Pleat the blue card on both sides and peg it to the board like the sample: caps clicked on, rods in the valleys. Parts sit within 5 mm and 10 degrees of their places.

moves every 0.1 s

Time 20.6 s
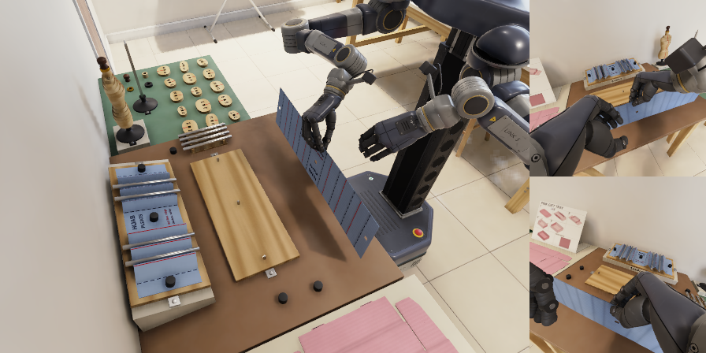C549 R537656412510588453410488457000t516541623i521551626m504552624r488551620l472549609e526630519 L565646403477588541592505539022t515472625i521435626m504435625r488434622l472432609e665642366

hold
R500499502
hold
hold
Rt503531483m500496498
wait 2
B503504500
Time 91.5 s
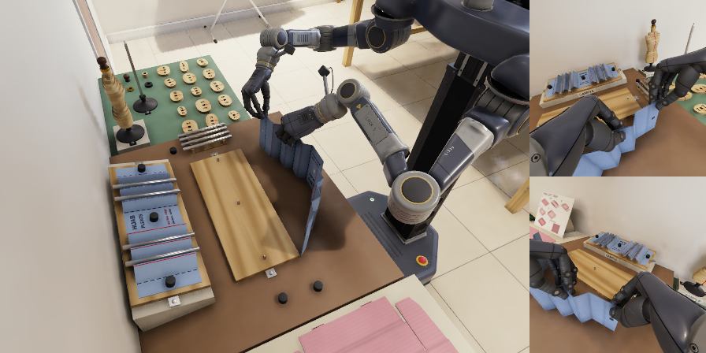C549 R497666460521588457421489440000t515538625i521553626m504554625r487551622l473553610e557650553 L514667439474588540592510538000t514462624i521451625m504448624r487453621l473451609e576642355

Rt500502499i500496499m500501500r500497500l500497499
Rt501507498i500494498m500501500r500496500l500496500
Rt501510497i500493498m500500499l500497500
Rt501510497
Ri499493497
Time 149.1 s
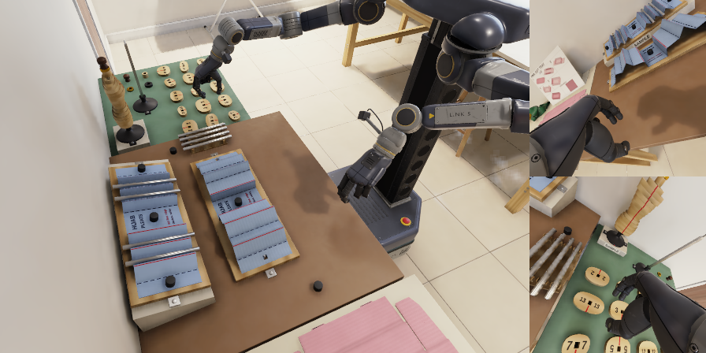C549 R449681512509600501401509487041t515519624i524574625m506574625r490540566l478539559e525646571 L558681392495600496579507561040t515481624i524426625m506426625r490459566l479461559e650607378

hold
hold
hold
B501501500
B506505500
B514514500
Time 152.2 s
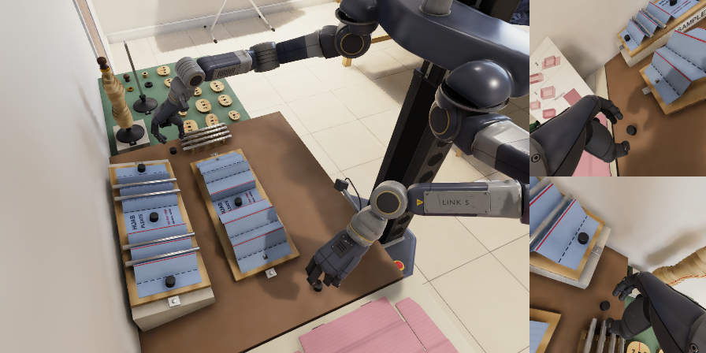C549 R423685454509600501401509486041t515519624i524574625m506574625r490540566l478539559e500646512 L532684334501600500586499551040t515481624i524426625m506426625r490459566l479461559e624606321

R498504499 L493506497503512494500
L495504498503509496500
R501499501 L498502499502505498500e492493500
hold
hold
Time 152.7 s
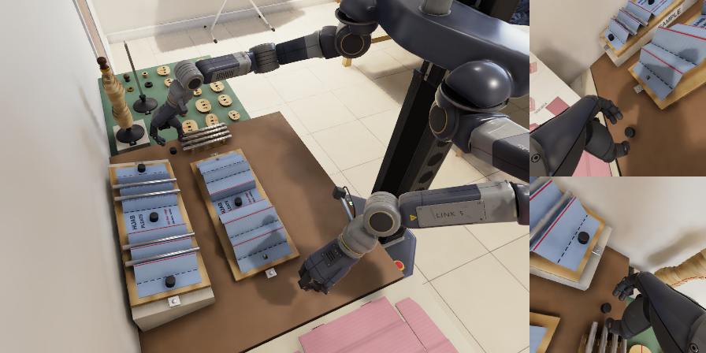C549 R422686454509600501401509486041t515519624i524574625m506574625r490540566l478539559e500647511 L530686333508600504592491538040t515481624i524426625m506426625r490459566l479461559e620601321

hold
hold
R499513500t500505500i500495500m501495500 L501513501t500495500i500505500m500505500
R499525500 L501525501
R500524499t500505500i500495500m500495500 L501523501i500505500m500505500
R500515500t500505500i500495500m500495500 L501515500t500496500i500505500m500505500
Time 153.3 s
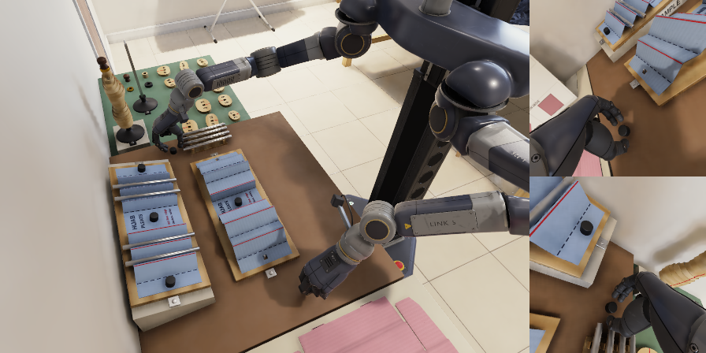C549 R421694454509600501401509486031t515523625i524569625m507569625r490540566l478539559e501650510 L530694333508600504592491538031t515476624i524430625m506431625r490459566l479461559e619608320

R501507501t500505500i500496500m500495500 L501507500t500496500i500505500m500505500
Rt500505500i500495500m500495500 Lt500496500i500505500m500505500
Rt500505500i500495500m500495500 Lt500495500i500505500m500505500
R501499500t500505500i500495500m500495500 Lt500495500i500505500m500505500
Rt500505500i500495500m500495500 Lt500495500i500505500m500505500
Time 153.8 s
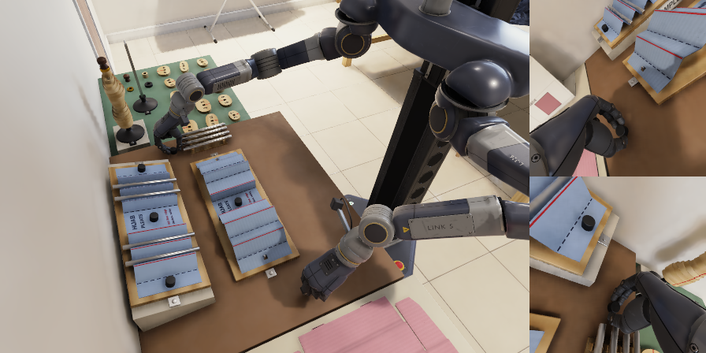C549 R421696454509600501401509486018t515530625i524562625m506562626r490540566l478539559e501651510 L530696333508600504592491538018t515471625i524438625m506438625r490459566l479461559e619610319

Rt500500499i499497500m500500499 Lt500499500i499501500m500501500
Rt501508498i499498499m500497499 L501500501t501493498i499503499m500502499
R501497500t501515495i499495498m499494497r500500497l501501498 L500498501t501486495i499505498m500505497r500500497l500500498
R504483500t502517495m499493497e496491502 L498488502t502482494i499508497m500508496l501500497
R509469498500498500500t501512496m500494497r500500497l501501497e496487506 L494478505r500500497
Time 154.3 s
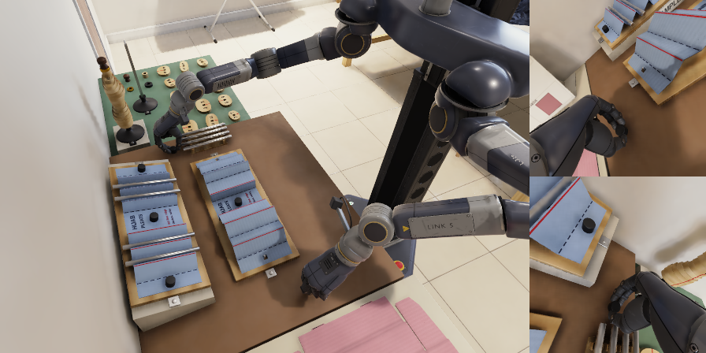C549 R422693453509600501401509486014t515532624i524561625m506561625r490540564l479539558e501650510 L530694333508600504592491538014t515468624i524439625m506439625r490460563l479461558e619608319

R523468494500495500500t501511497r500500497e500493510 L481482512t501484495i498509497m499508497r500500497l501499497
R538474489500492500500i498494498l500500498e504500512 L468491520
R546486485500491500500t501512497m499493498r500500497l500500498e508507512 L462496523r500500497l500500498
R550496484500492499500t501514496i498493498m499492497l500500498e509511509 L462497523r500500497l500500498
R552501484500492499500t501516495r500501497l500501498e510513507 L462496523
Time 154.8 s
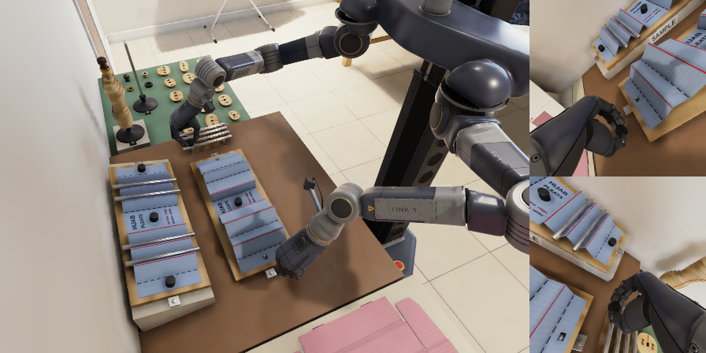C549 R442682447508600502404508473014t515532624i523561625m506561625r490540560l479540554e504651517 L513689343509600504592491538014t515468624i524439625m506440625r490460559l479461554e600608319

R551504484500491499500l500501498e509513505 L464496522r500499498l500499498
R542511486500492499500i499492497r500501498l500501498e509513503 L470496519
R531515490500494499500m500492496r499501498l500501498 L477497514
R517510495 L488499508r499499499l500499499
hold
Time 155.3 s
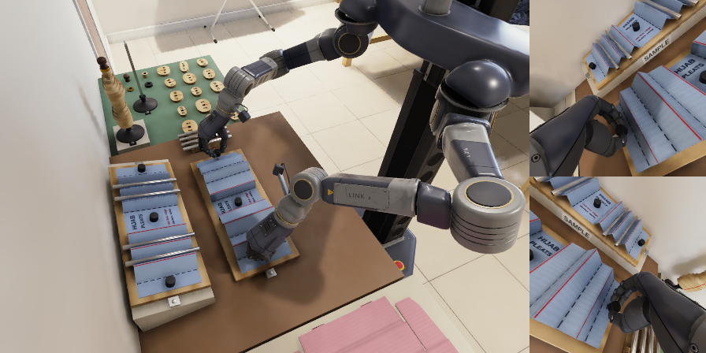C549 R461687440508600503408509462014t515532624i524560625m506561625r490542556l478541551e509657519 L498688352509600504592491538014t515468624i524439625m505440625r490459557l479459552e584610322

R502500500r500502499 L501499500
Lr500499499l500499499
hold
hold
R499503499 L499503499
R499506498 L499506498
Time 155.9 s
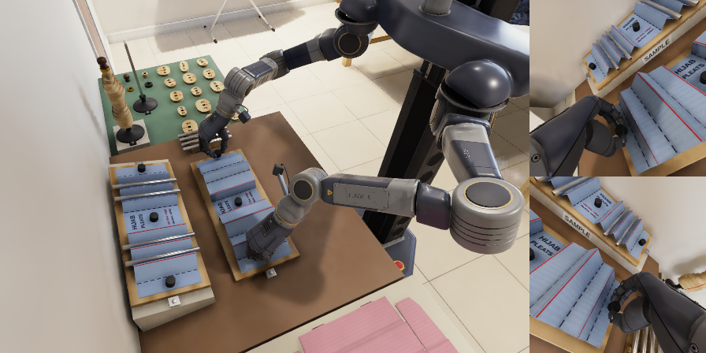C549 R461688440508600503408509462014t515532624i524560625m506561625r490543556l478542551e509658519 L498688352508600504592491538014t515468624i524439625m506440625r490457556l478458551e584610322

R500508499 L500507499e496503501
R501507500 L500507500e496502501
R501506501 L500507501
R500506501 L501507501
R500504500
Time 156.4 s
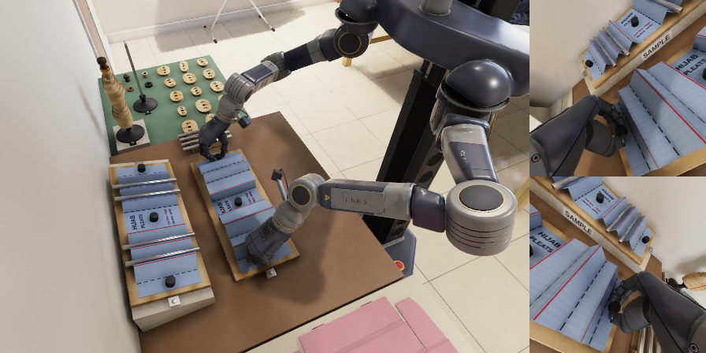C549 R461692440508600503408509462014t515532624i524560625m506561625r490543556l478542551e510659519 L497692351508600504592491538014t515468624i524439625m505440625r490457556l478458551e583612322

R501502500
hold
L501500500
Rt500512497i499495499m500494498 Lt501488497i499507498m500506498
Rt500504499i500498499m500498499 Lt500496499i500502499m500502499
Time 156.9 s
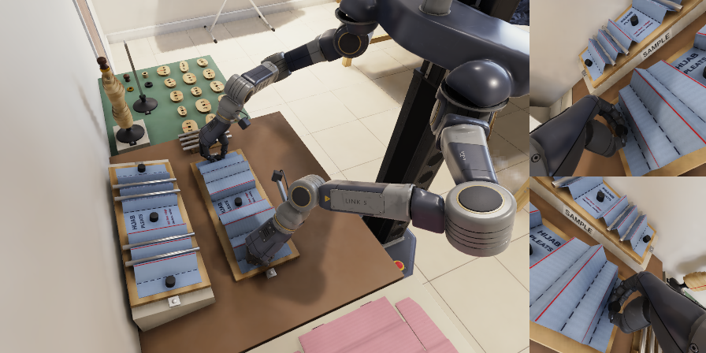C549 R461693440508600503408509462014t515532624i524560625m506561625r490543556l478542551e510660519 L497692351508600504592491538014t515468624i524439625m505440625r490457556l478458551e583613322

Rt500499500i500501500m500501500 Lt500501500i500499500m500499500
Rt500498500i500502500m500502500 Lt500502500i500498500m500498500
Rt500497500i500503500m500503500 Lt500503500i500496500m500497500
Ri500503500m500503500 Lm500497500
Lt500502500
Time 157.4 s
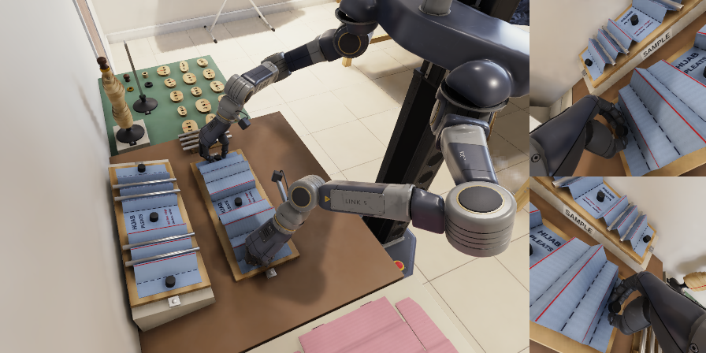C549 R461693440508600503408509462021t514528624i524563625m506565625r490543556l478542551e510660519 L497693351508600504592491538021t515472624i524436625m506437625r490457556l478458551e583613322

Lt501500500i500498500
Ri500501500
R500498500 L501498500
R500496500 L501496500i500499501
R501491501i500501500r500499502l500499501 L500492501
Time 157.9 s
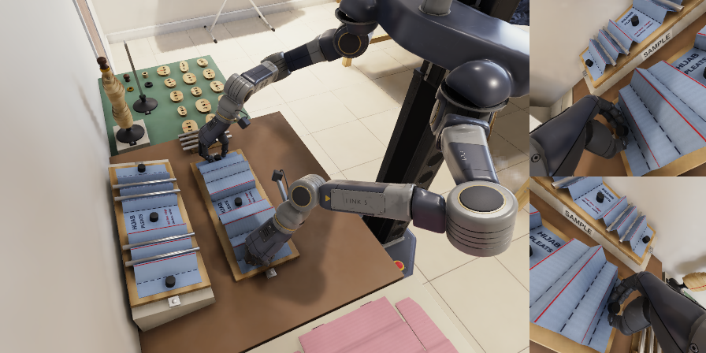C549 R461692440508600503408509462023t514528624i524565625m506566625r490543556l478542551e510659518 L498692351508600504592491538023t515472624i524434626m506435625r490457556l478458551e583612322

R502488501500499501500t501499500i500502500m500501500r500498506l501498505 L501488501m500499500
R501489501499499502500r500498504l500499504 L502489501499500502500m500498500r500500503l501502502
R501492502498500503500r500497504l500499503 L503492501498500503500t500501500r500501504l500501503
Rr500498504l500500502 Lm501499500r500502507l501502506
R501499501500500501500 L502498500500500501500l500501504
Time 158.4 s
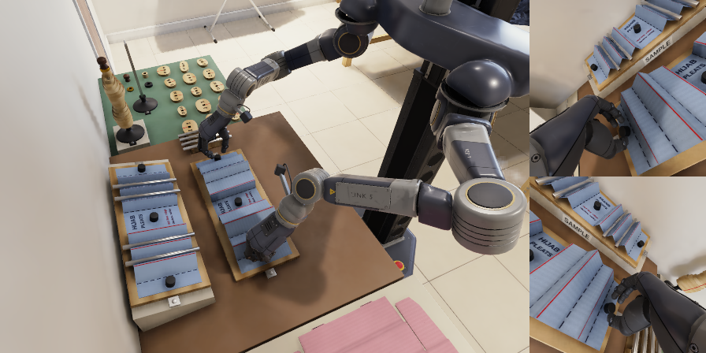C549 R461687440505600502408505461025t515527624i524567625m506567625r490539563l478540556e510659520 L498687351505600502592494538024t515473624i524434626m506434625r490459562l478460555e584610321

Rl501500502 Lr500500503
Rr500500502 Lr500500502l500500502
Rt500504500i500497500m500496500r500501502l501499503 Lt500496500i500506500m500505500r500500503l501501503
Rt500505500i500490500m500490500 Lt500490500i500507500
Rm500495500 Lt500495500i500507499m500505500
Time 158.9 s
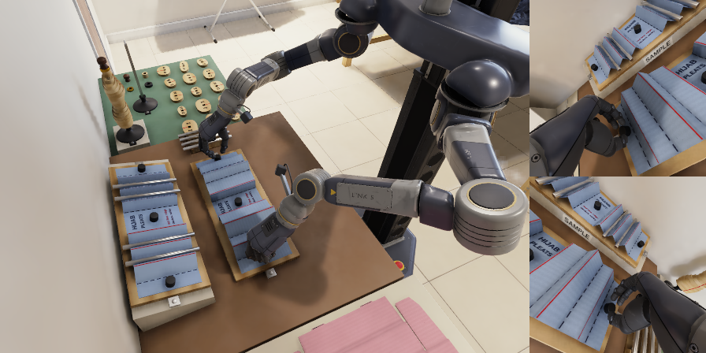C549 R461688440505600502408505461015t515531624i524561625m506560625r490540566l479539560e510659520 L498687351505600502592494538013t515467624i524439626m506438625r490459566l479461559e585610321

Rt500504500i499496500m500495500 Lt500496500i500505499m500506500
Rt500504500i499498500m500497500 Lt500498499i499503499m500502499
Rt500504500 Lt501487496i498507498m499506497r500500498l500499498
Rt500502499m500498499 Lt500498499i499501500m500502499r500501500l500499500
Rt501510497i499494499m500495498r500500498l500501498 Lt501490496i499505498m500507498r500500498l500500499
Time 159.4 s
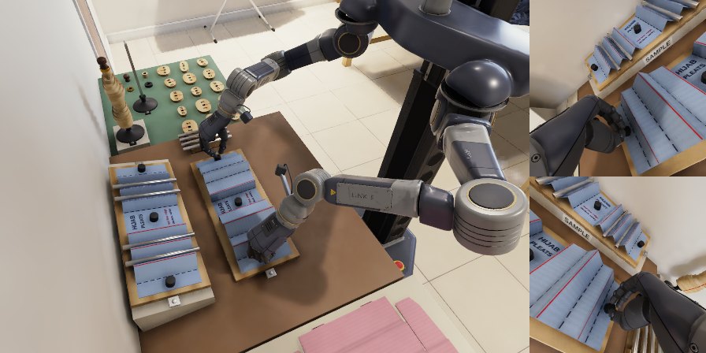C549 R461688440505600502408505461006t516536624i523557625m506556625r490540566l479539560e510659520 L498687351505600502592494538000t516460622i523445624m506444624r490460565l479461559e585610321

Rt500503499i500499499m500499499r500500499l500501500 Lt502483493i499508497m500509496r500500497l500500497
Rt500508498i500497499m500497499r500500498l500500498 Lt499503502i501499501m500498501r500500501l500500501
Rt501511496i499496498m500495498r500500497l500500497 Lt499504502i500499501m500497502r500500498l500499499
Rt501510497m500495498l501500497 Lt499508503i500497501m500496503r500500502l500500502
Rt499493503i501503502m500504502r500500502l500500502 Lr500500502
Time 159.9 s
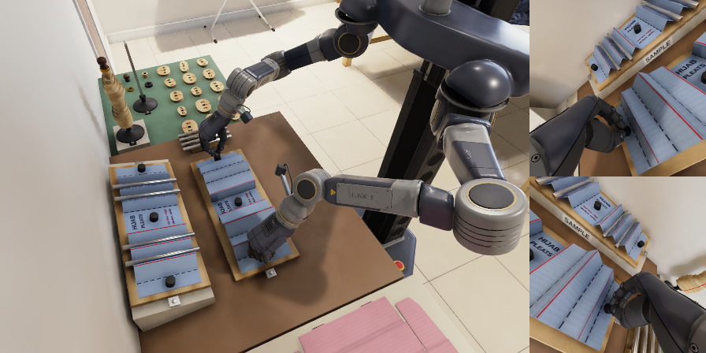C549 R461688440505600502408505461000t516544622i523554624m506552623r490540562l479539556e510659520 L498687351505600502592494538002t515461624i523445625m506444625r490460564l478461558e585610321

R501501500i501503501r500500502l500499502 L500501500r500500502
R501503500r500500502l500500502 L500503500r500500501l501500501
R501504501i500501500r500500502l500500501 L501504501e497500501
R501505501t500499500 L501505501
R501506501r500500501 L501507501m500499500
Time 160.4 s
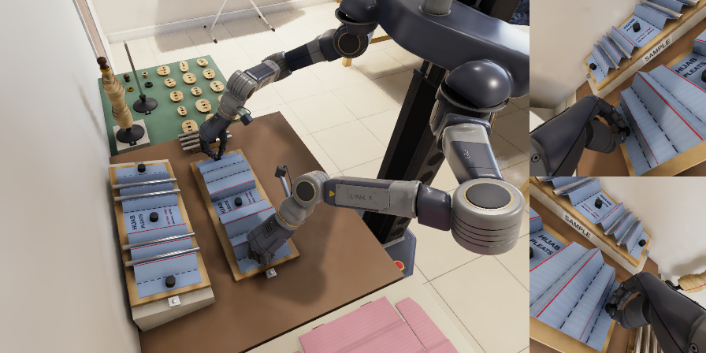C549 R461690440505600502408505461005t515537625i524557625m506556625r490540566l478539559e511660520 L498689351505600502592495538004t515463624i523443625m506445625r490460566l479461560e584611322

R501508500 L502510500i501500500
R501511500 L502511499m500497501
R501513501m500503502e502502501 L502513499
R501515501 L502515499m500494503
R501517501m501505504 L503517499t500499500m500493505
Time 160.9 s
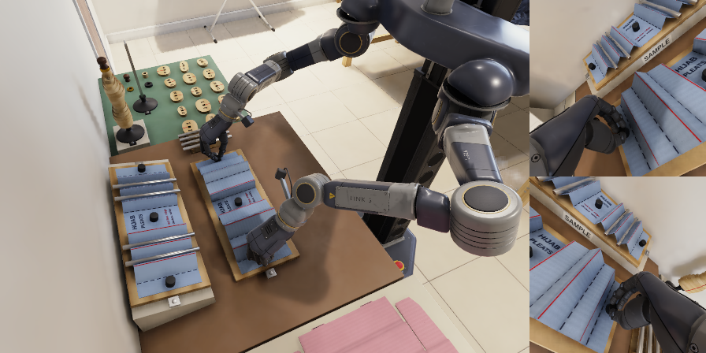C549 R460691440503600501408503461004t515536625i523556625m506554622r490540566l478539559e512660520 L497691352503600502592496538003t515464624i524444625m506447622r490460566l479461560e584613322

Lt500497499i499500500m500495503
R502516502t501501500i501502501m501506505 Lt501492498i499503499m500498502r500500498l500500498
R502511501m501507506 L503511499t502488496i499505498m500500501r500500497
R502506501m501507506 L503505499t502484495i499507498m500502501l501500497
R501500501t500501500i500501500m500508506 L503499499r500500497
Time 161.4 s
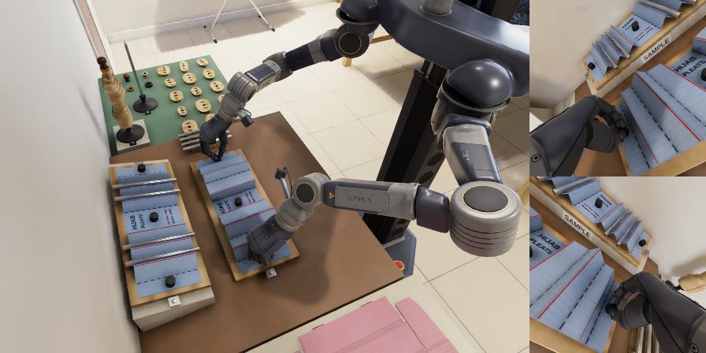C549 R460690440504600502408504461004t515536625i524557626m506554624r490540566l478539559e511660520 L498691352505600502592495538000t515460623i524444625m506448622r490460563l479461557e584613322

R502495501 L502494498r500500497l501500498e500492501
R502495501m500509505 L502494498t501491497i498506498m500499501r500500497l500500498
Rm500507503 L502496499t500498499i498504498m500498501r500500497l500500498
R501499501t500499500i500499500 Lt499509503i500497501m501496503r500500505l500500504
Rm500498498 Lm501497502r500499505
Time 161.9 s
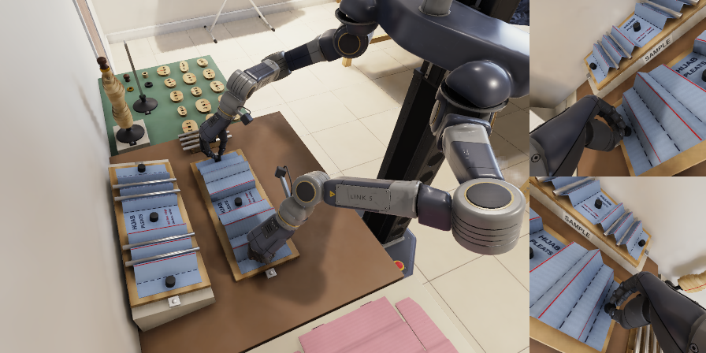C549 R461689440505600502408505461008t515537624i524557626m506563629r490540566l478539559e511659520 L498689351505600502592494538000t515459623i523445625m506444625r490460563l479461557e584610322

Rt500496500i500503500m500498497 Lt500511502i501493501m500494501
R501497500500500499500t500489500i500511500m500506497 L500497501500500499500t500514500i500488500m500488500r500500502
R501496499501500498500 L500496501t500511500
R500497500m500506499 L500497501
Lm500498500
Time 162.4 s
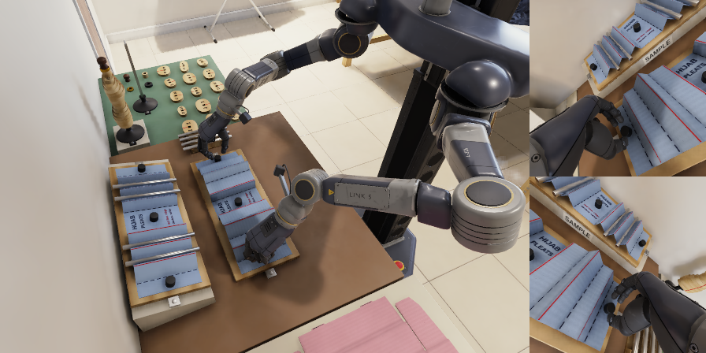C549 R461688440507600503408507461027t515526624i524568626m506568625r490540566l478539559e509658519 L498688351506600502592494538027t515474624i523432625m507432625r490460566l479461559e584610322

hold
R501500500
R501503500 L501503500
R501508500 L501508500
R501511501 L501511500
R501510501 L501510500500500500500
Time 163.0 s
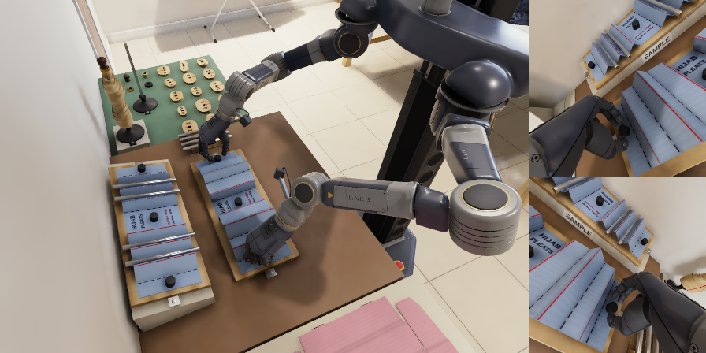C549 R461691440507600503408507461027t515526624i524568626m506568625r490540566l478539559e511660519 L498691351506600502592494538027t515474624i523432625m506432625r490460566l479461559e584612322

R501506500 L501506501
L501502501
hold
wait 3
Rt500505500i500495500m500496500 Lt500495500i500504500m500504500
Rt500506500i500494500m500495500 Lt500494500i500505500m500505500
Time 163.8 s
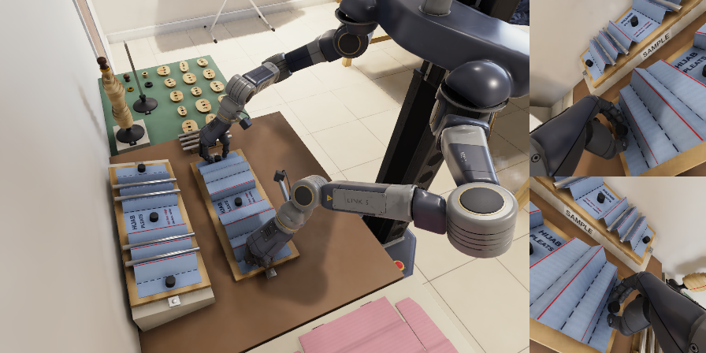C549 R461693440507600503408507461025t515527624i524567626m506567625r490540566l478539559e511661519 L498693351506600502592493538025t515473624i523433625m506433625r490460566l479461559e583613322

Ri500494500m500495500 Lt500494500i500505500m500505500
Rt500504500i500494500m500495500 Lt500495500i500505500m500505500
Rt500499500i499494500m500499500 Lt500500499i501500500m500502500
Rt500505499i499497499m500498499r500500499 Lt501495498i500503499m500502499r500500499
R501500501t501511497i499496498m500496498r500500497l501501498 Lt501489497i499505498m500504498r500500497l500500498
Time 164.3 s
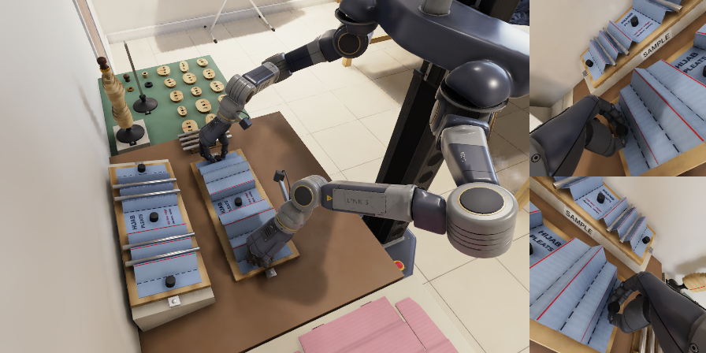C549 R461693440507600503408507461017t515530625i524560626m506563626r490540566l478539559e511661519 L498693351506600502592493538017t515469624i524437626m507437626r490460566l479461559e583613322

Lt502485496i498507498m499506497
Ri499496498r500500497l501501497 Lr500500497l500500497
R500498501t500510497i499494498m500494498r500500497 L500498500i499508498m500507497r500500497
R500497501r500500497l500500498 L500497500l501499498
R500497501r500500497l500500498 L500496500r500500497l501499498
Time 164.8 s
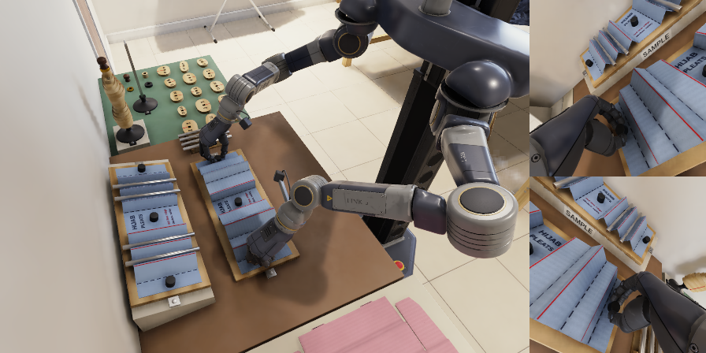C549 R461693440507600503408508461015t515532624i524561625m507562625r490540561l479540556e511661519 L498693351506600503592493538014t515467624i524438625m507438625r491460561l479460556e583613322

R501496501t500512497r500500497l500500498
Rt501514496i498493498m499493497l500501498 Lr499500497l500500498
Rt501515495r500501497l500501498
Ri498492498m499492497l500501498 L501496500r500499498l500500498
Rl500501498
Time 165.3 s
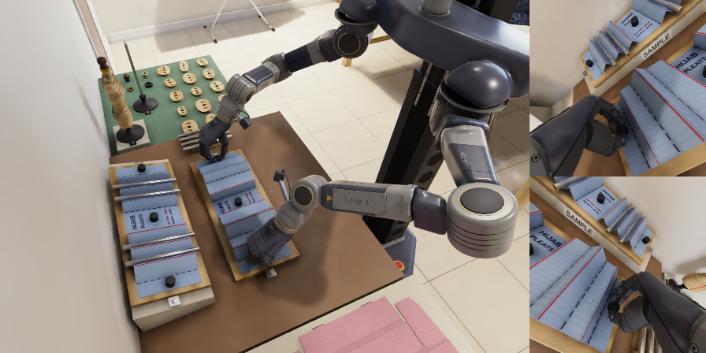C549 R461692440507600503408507461014t516533624i524561626m506562626r491541557l478541552e511661519 L498692351506600503592493538015t515468624i524438626m507438625r490460558l479460552e584613322

Rr499501499
Lr499499499l500499499
Rt500510497i499494498m500494498 Lt501490497i499505498m499505498
Rt500504499i500498499m500498499r501500500 Lt500496499i500502499m500502499r500499500l501500500
Rt500499500i500501500m500501500 Lt500501500i500499500m500499500r501501501l500501501
R500498501t500498500i500502500m500502500 Lt500502500i500498500m500498500
Rt500497500i499503500m500503500 L501499501t500503500i500496500m500496500
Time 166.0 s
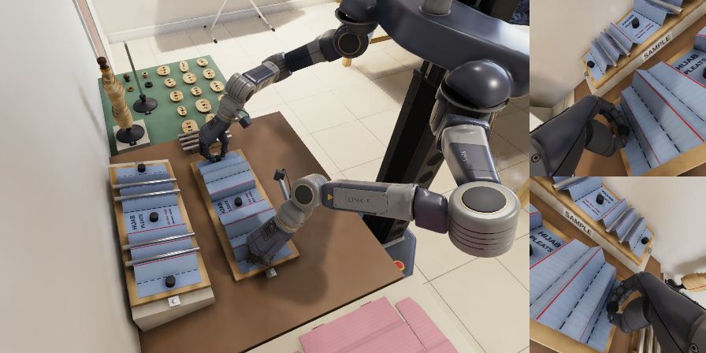C549 R460691440506600503408507461018t516530624i524563626m506564626r491541556l478542551e511660519 L498691351506600502592494538018t515470624i524436625m507437625r491460558l478460552e584612322

Rt500496500i499504500m500505500 Lt500504500i500495500m500495500
Rt500496500i500506500r499500503l500500503 Lt500504500r500501502l500500502
Ri500504500r499499504l501498505 Lr499499505
Rm500500499r499499507l500499503 Li499500500r499499505l501501505
Ri500500499l500498505 Lr500500503
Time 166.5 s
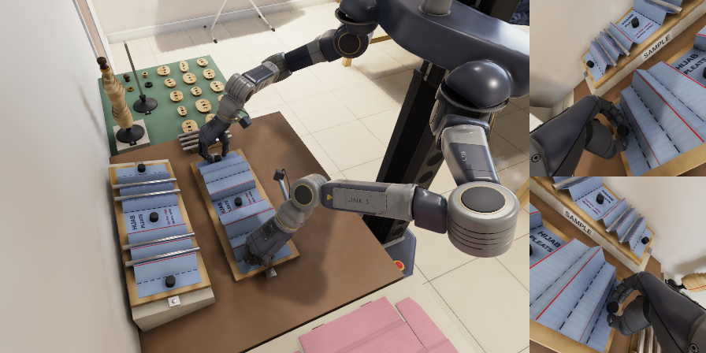C549 R460692440507600503408507461027t515526624i524568626m506568625r490540562l478541555e511660519 L498692351506600502592493538027t515474624i524432625m507432625r490459563l479461556e583612322

Rr500500504 Lr500500502l501501504
Lr500500502l500500502
R501498501r500500502 L502497500l500500502
R500490502500498500500l501500501e496492502 L505487500r500500502
R499483503500495500500e493488504 L511477498501500501500
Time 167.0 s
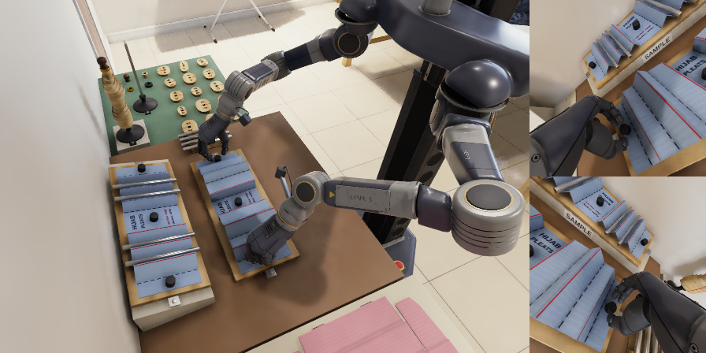C549 R460689440507600503409507459027t515526624i524568625m506568625r490540566l479539559e510659519 L499688351506600503592493538027t515474624i523432625m507432625r490460565l479461560e585611321

R498487505501490500500 L526473495502500503500e534481494
R498494506503484499500 L540473492502500505500e550481494
R498497507503482499500 L546473490503500506500e561485497
R497499508503482499500 L546474490503500505500e566500500
R496500508503481499500 L546474490503500505500e569503507
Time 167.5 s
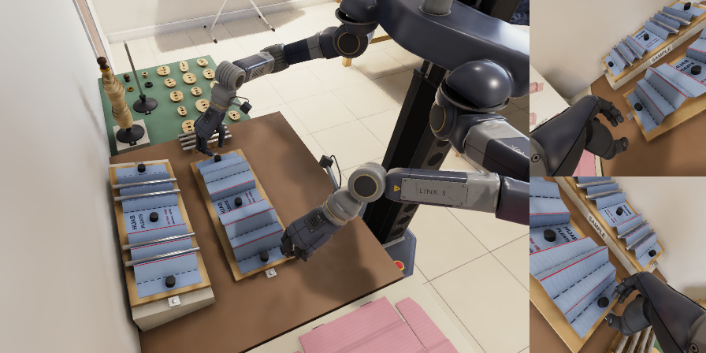C549 R458687444506599511426512434027t515526624i524568625m506568625r490540566l479539559e509654523 L521673346496600507592501538027t515474624i523432625m507432625r490460566l479461560e613604319

R495500508503481499500 L546474490503500506500e570495517
R496500508503482499500 L546474490503500506500
R496499508503482499500 L545475490503500505500
R496499508502481498500 L539478491502500504500
R497500508502481498500 L530482493502500503500
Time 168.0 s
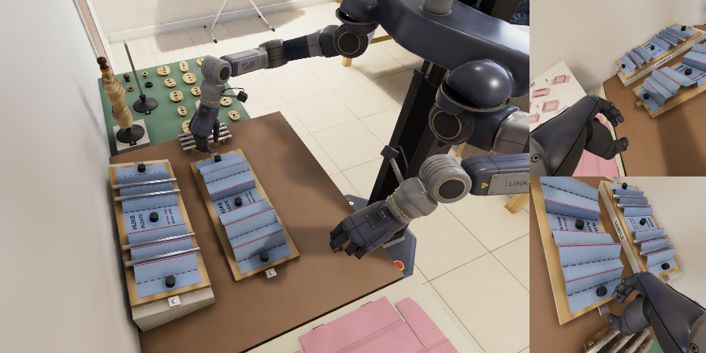C549 R456687449504598517454517413027t515526624i524568625m506568625r490540566l479539559e507650524 L544660341486598511592508539027t515474624i523432625m507432625r490460566l479461560e651601334

R496500508503482499500 L516490497
R496500508503482499500 L505497499
R496500508503481499500
R497500508503481499500 L501500500500500500500
R497499508503482499500
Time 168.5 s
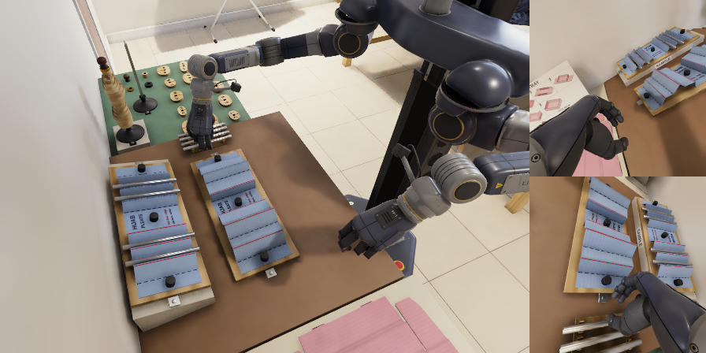C549 R453687453499597524488523404027t515526624i524568625m506568625r490540566l479539559e505647522 L546659340486598512592509538027t515474624i523432625m507432625r490460566l479461560e656602339

R497499508503482499500e493490495
R497499509503481499500e493489495
R497500509503481499500
R497500508503482499500
R497500508503482499500
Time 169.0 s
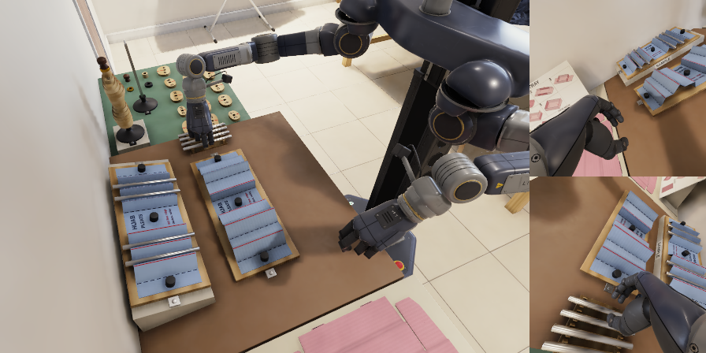C549 R451687458492596528523529407027t515526624i524568625m506568625r490540566l479539559e501642519 L546659340486598512592509538027t515474624i523432625m507432625r490460566l479461560e656602339

R497499507503484499500
R498499506502488499500
R500499503501493500500
hold
hold
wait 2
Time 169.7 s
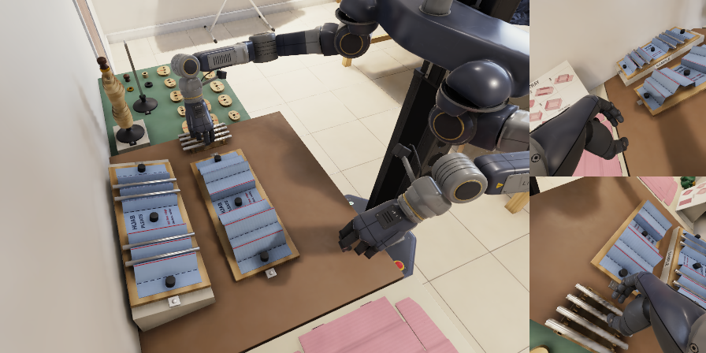C549 R450687459488595529537531412027t515526624i524568625m506568625r490540566l479539559e499640516 L546659340486598512592509539027t515474624i523432625m507432625r490460566l479461560e656602339

hold
R501500501
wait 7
R502508500t500505500i500496500m501496500
R503515499
R502516499i500496500m500496500
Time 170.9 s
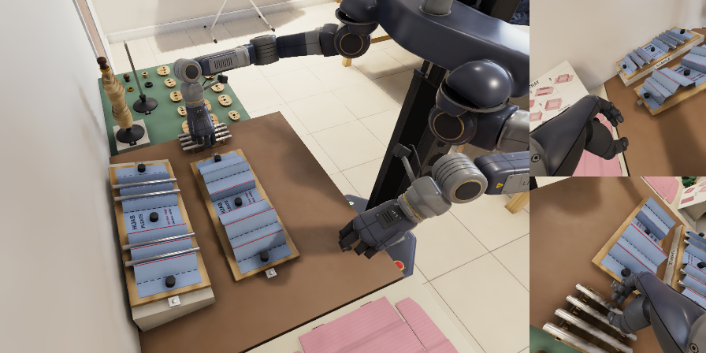C549 R450691459488595529537531412019t516530624i524565625m507564625r490540566l479539559e500642516 L546659340486598512592509539027t515474624i523432625m507432625r490460566l479461560e656602339

R501512500i499500500m500499500e501503499
R501509501t500506498i499498499m500497499r500500499l500500499e500501500
R501506501t500501500i500499500m500499500r501500500l500500501
R501503501t500505498i500497499m500497499r500500499l500500499
R501502500t501510497i500496499m499496498r500500497l500500497
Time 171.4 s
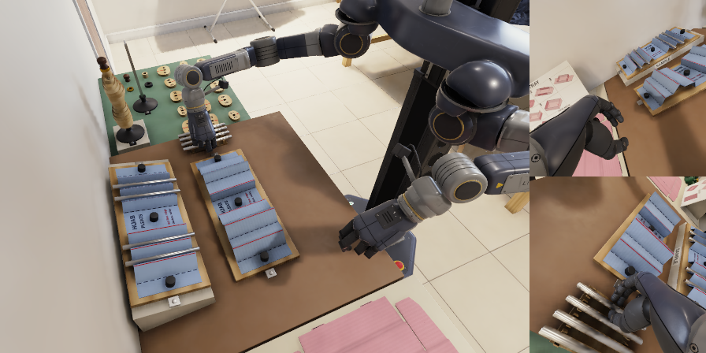C549 R450695459488595529537531412013t515534623i523562624m506561624r490540565l479539559e500643516 L546659340486598512592509538027t515474624i523432625m507432625r490460566l479461560e656603339

Rt501512496i499495499m499495498l501500497
Rm500497499r500500497l501501497
Rr500500497l501501498
Rl500500498 L502500500
Rt501508498i500499500r500500497l500500498
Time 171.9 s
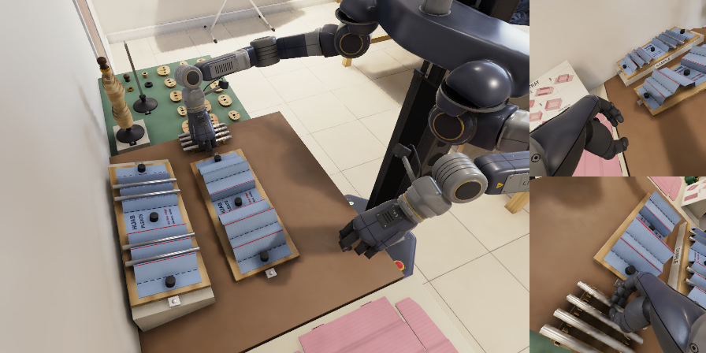C549 R450695459488595529537531412008t516536623i523559624m506559623r490540561l479540555e500644516 L546659340486598512592509539027t515474624i523432625m507432625r490460566l479461560e656603339

Rl500500498
R501500500t501509497i500498499m500497499r500501497l500501498
R500500501t501511497i500497499l500501498
hold
Rm499496499r499501499l500501499
hold
Rr500501499
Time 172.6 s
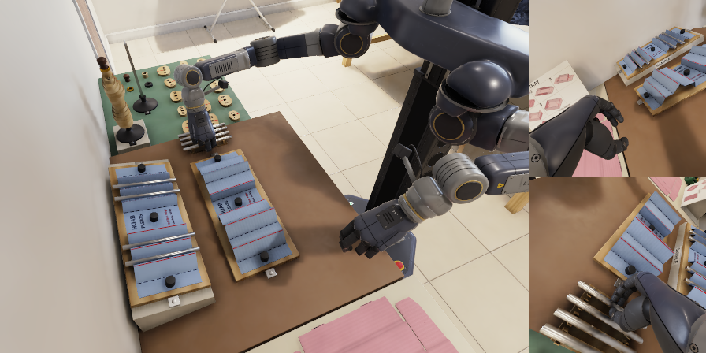C549 R450695460488595529537531412008t516536623i523559624m506559624r490541557l478542551e500644516 L547659340486598512592509539027t515474624i523432625m507432625r490460566l479461560e657603339

R501497500r500501499
R501493500
R501480499i499495499m500495498r500501499
R503467497
R508461486498500499500
